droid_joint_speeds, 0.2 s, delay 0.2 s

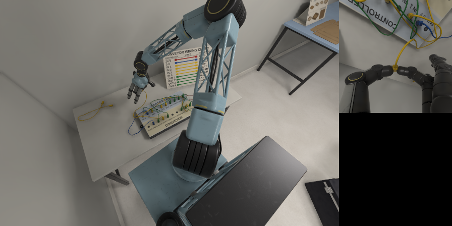R joints 56 56 57 117 -70 38 -66, 673 -91 173, 18 11 -98, -35 94 5, 6, tips 0 -17 157, 30 95 176, 0 13 160, -30 94 176. Torso joints 633. Base. Head -37 58. Camera -5 161 970, 43 -32 -85, -60 -80 0

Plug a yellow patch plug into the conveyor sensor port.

[-0.08, 0.00, -0.01, 0.03, -0.02, 0.66, -0.68, 1.00, 0.000, 0.000, 0.000, 0.000, 0.000, 0.000, 0.000, 0.000, 0.000, 0.000, 0.000, 0.000, 0.006, 0.000, 0.000, 0.00, 0.00, 0.00]
